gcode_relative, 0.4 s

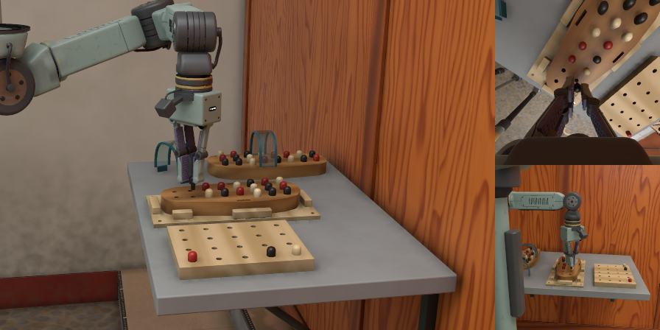R 586 -204 82, 0 -1 -100, 69 -72 0, 11. Camera 483 -1427 465, 15 95 -29, 99 -15 3

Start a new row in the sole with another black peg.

G91 G1 X-0.1 Y1.6 Z-3.1 A0.0 B0.0 C0.0 S0.2
